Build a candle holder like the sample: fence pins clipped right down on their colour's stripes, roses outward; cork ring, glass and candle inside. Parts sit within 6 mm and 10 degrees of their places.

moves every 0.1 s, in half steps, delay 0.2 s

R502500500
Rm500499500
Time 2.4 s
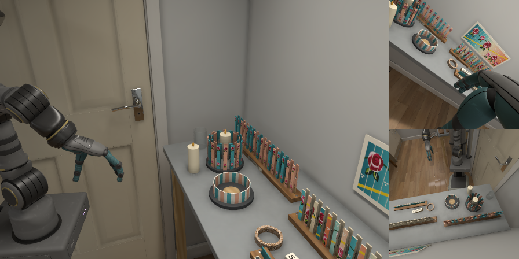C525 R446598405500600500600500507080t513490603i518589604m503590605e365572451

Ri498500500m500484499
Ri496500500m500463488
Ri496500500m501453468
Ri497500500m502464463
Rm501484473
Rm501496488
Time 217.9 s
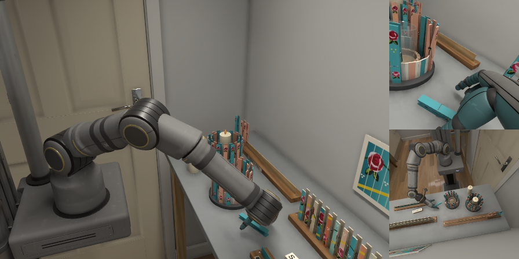C525 R543650426469588536576500565060t513490603i513588604m506537562e477564402

hold
R500500500t500507502i500498501
R502504498t500512501i500493501
R503508496502502502500t500515501i500489501
R503512492t500512500i500488501
R503512492504502503500t500510500i500487500
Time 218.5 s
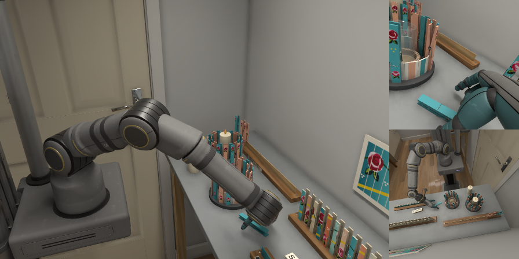C525 R543650426469588536576500565050t513498605i513584605m506537562e477564402

R503514492504500503500t500512500i500488500
R505512495504500503500t500513500i500489500
R503508494t500511500i500488500
R503504496t500508500i500489500
Rt500500499i500497499
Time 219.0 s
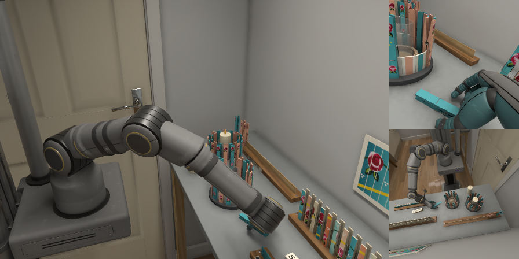C525 R544653424468587538576500565022t513516605i513565605m506537562e478568401

Rt501507498i501492498m500500498
Rt500503500i500496500m500499500
Ri499498501
Rt499502501i499499501
Rt500504500i500496500
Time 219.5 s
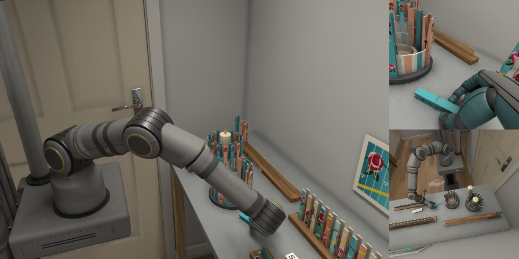C525 R544653424468587538576500565009t513523604i513554605m506536562e479569401

Rt500505500i501495500
Rt500505500i500495500
Rt500505500i500495500
Rt500503499i500496499
Rt501508497i502491497m500500498
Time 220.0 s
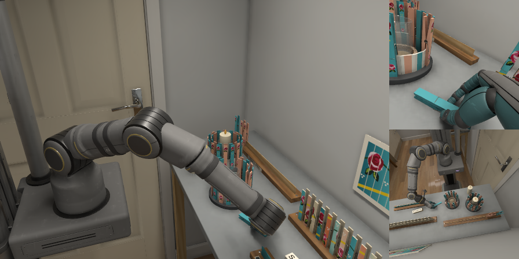C525 R544653424468587538576500565003t513527605i513551606m506536562e479569401

Rt501514495i502486494m500500497
Rt501515494i502486494
Rt501516495i502486495m500500497
Rm500500497
hold
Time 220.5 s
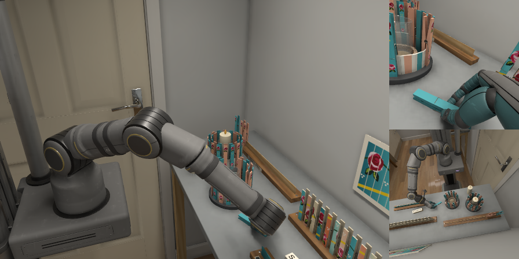C525 R544653424468587538576500565001t513529604i513549605m506536560e479569401

Ri503485494m500500497
hold
hold
R500490502m500500498
R500478502
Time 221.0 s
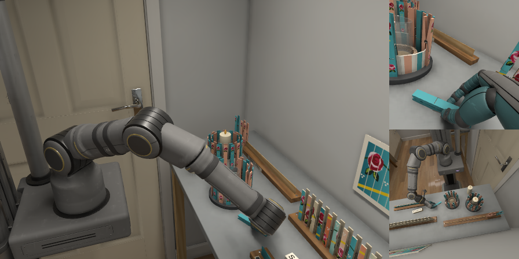C525 R544653424468587538576500565001t513529605i514549605m506536556e479569401

R500460500
R500450500496500497500t503515494m500501499
R498450498484500489500
R495456495467502478500
R491460492450504464500
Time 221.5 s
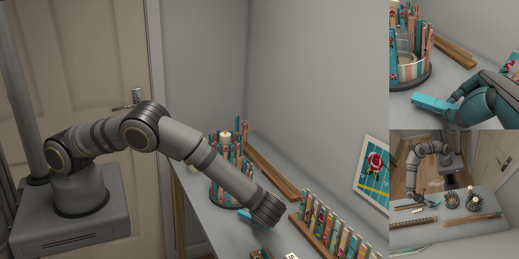C525 R544647424468587537576500564001t512529604i515549605m506537554e477565401

R490460490439506456500
R488458490431508453500
R488458490429508453500
R488462490433508455500t504515495m500501499
R490468490440506459500
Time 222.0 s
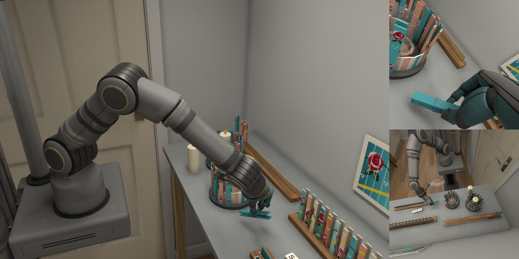C525 R543639421494600503579503561002t512529604i515549605m506537553e467547408

R492482490448506464500
R492498488449506466500
R492512486444506461500
R491518484437506456500
R493518484433506453500e534524490
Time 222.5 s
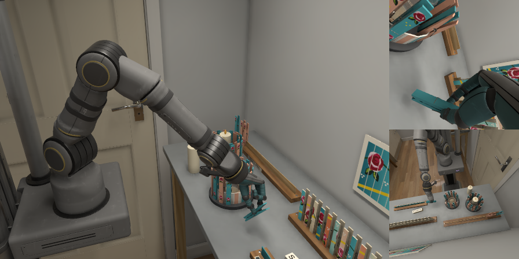C525 R542635418521590463583504556002t514529604i515549605m506538552e456537415

R493516484435506454500
R494514487446506462500
R496510491461504470500
hold
R499502496489502492500
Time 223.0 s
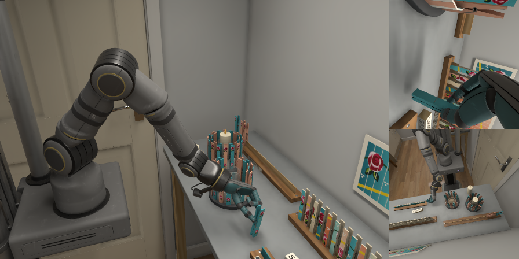C525 R541638414541557429586501551002t514529604i515549605m506538552e462541414

hold
hold
hold
R502502500501500496500
R502508500501500494500
R500514500502500490500
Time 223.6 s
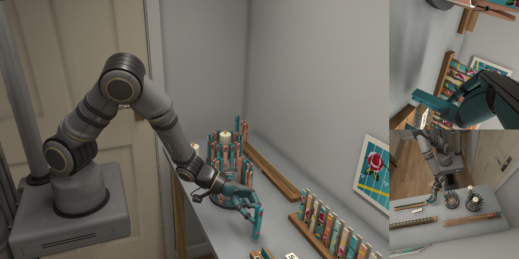C525 R541638413543550425587500550002t514529604i515549605m506538552e465544414

R500518498502500490500
R500518498501500492500
R500514498
R500508500
R500504500t502511496i501489496
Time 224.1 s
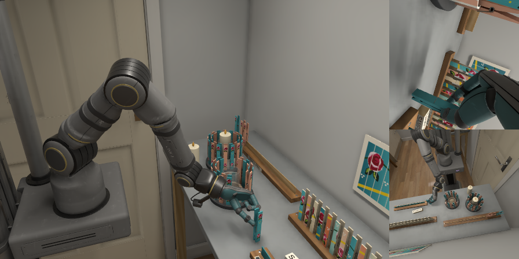C525 R541640413546548425586495550002t514529604i515549605m506538552e468547413

Rt501504499i500496499
Rt500499500i500501500
Rt500499500i500501500
Rt500498500i500502500
Rt500498500i500502500
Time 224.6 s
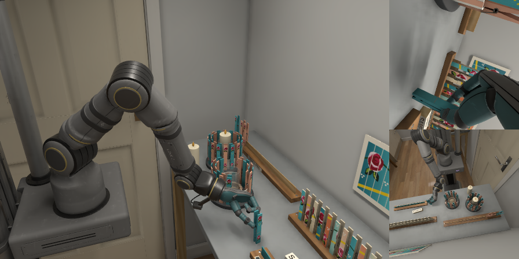C525 R541642413546548425586494550004t514528604i514550606m506538552e469548413

Rt500494500i500506500m500499501
Rt499494500i499507500m500499505
Rm500498506
Rm500499506
Rm499500505
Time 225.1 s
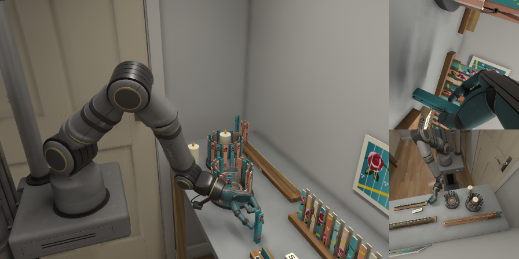C525 R541642413546548425586495550013t513521605i514557606m506537555e469548413

hold
Rm500500503
hold
Rm500500501
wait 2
Rt500499500i499502500
Rt500492501i499509501
Rt499482501i499519500
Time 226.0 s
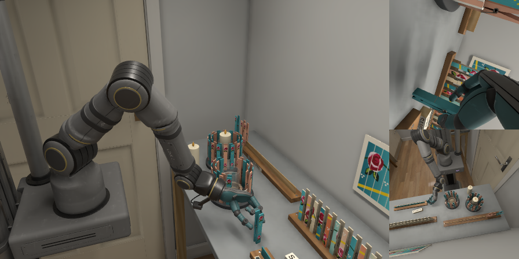C525 R541642413546548425586495550015t513520604i513559606m505536562e469548413

Rt500475500i500525499
Rt500477498i500521497
hold
hold
Rt500497499
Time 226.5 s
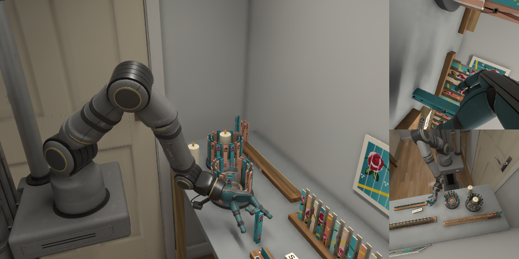C525 R541642413546548425586495550055t513494605i512587604m505536562e469548413

hold
R497496504t500505501i500495501
R492492513t500509500i500490499
R483482527t500513495i500489495
R474472544t500513488i500488488
R471466546502496502500t500511487i500489488
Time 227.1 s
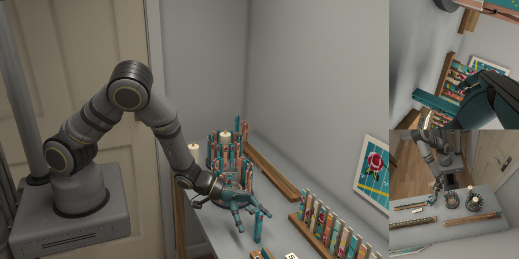C525 R541641414546548425586495550053t513494604i512583605m505536562e469547413

R477464536504488509500t501510491i501490492
R487462518507476520500t501511496i502490497
R493456505508460532500t501508499i501496500
R498450500509448540500t500503499i500497499m500500499
R497448495510444545500t500499500i500498500m500501500
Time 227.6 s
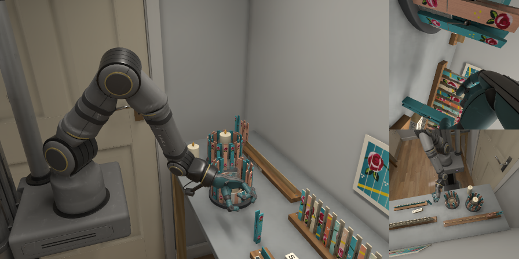C525 R536635421548551429584497555025t513513591i513565592m505536562e462540417

R497452495508446544500t500501500i500497500m500500501e421474467
R496460491506450544500m500500501e442496428
R498462487505454540500t500502500i500499500
R506466481506460536500t500503499i501496499m500500499
R510474477506462532500t500501500i500499500
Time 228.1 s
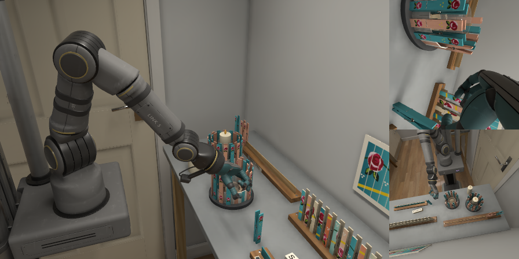C525 R535626423553570452556513582018t514517591i514560591m505537563e444532414

R516484477510456534500t500501499i500498499
R517496475511446541500t500501500i499501500
R520502471512440547500
R520508471513436551500i500501501
R519510473513434553500t500499500
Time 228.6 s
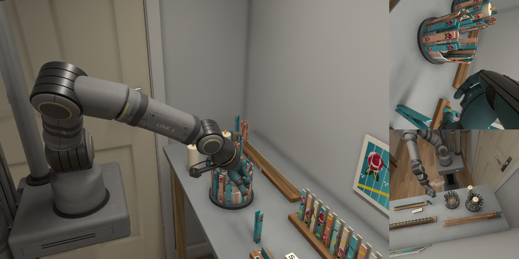C525 R537622419545584471524520595015t514520590i514558591m505537562e444544388

R519510473512434555500t500499500
R517510473511436553500
R516508477509442548500
R513506482507454538500
R508504487503466527500
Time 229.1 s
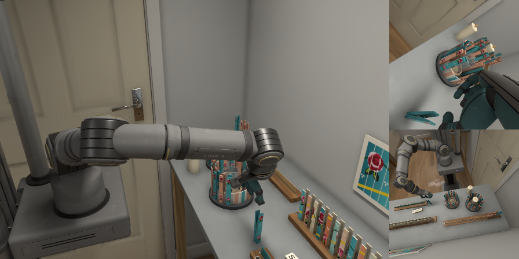C525 R540624414519598494473511596016t514520590i514559592m505537562e464566383

R503502492501480516500
hold
hold
hold
hold
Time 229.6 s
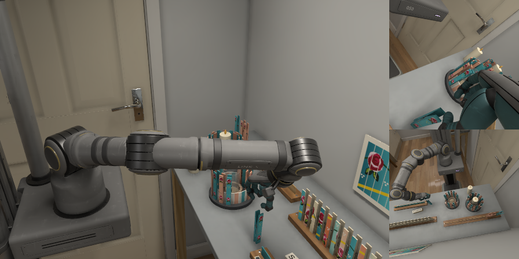C525 R541626412500600501450500587016t514519590i514559592m505537562e479578395

R504504501
R506510501
R508522499
R510534500
R509542498
R506544499
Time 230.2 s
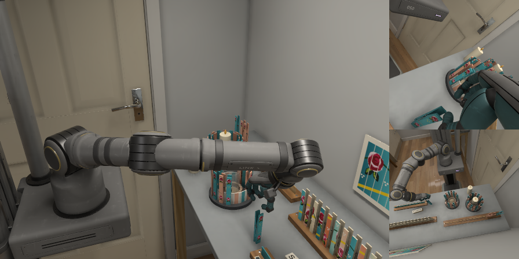C525 R542627412500600500450500587016t514519590i514559592m505537562e480579396

R504536499
R502526500
R500514500
hold
hold
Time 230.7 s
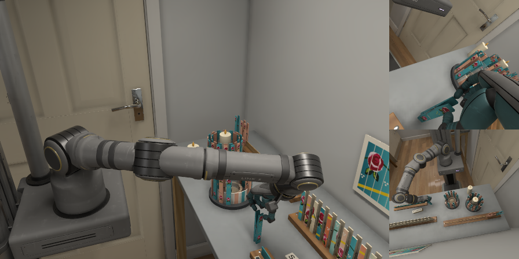C525 R543635411500600500450500587016t514519590i514559592m505537562e482583398

hold
hold
Rt501505500i501495500
hold
Ri501495500
Ri500495500
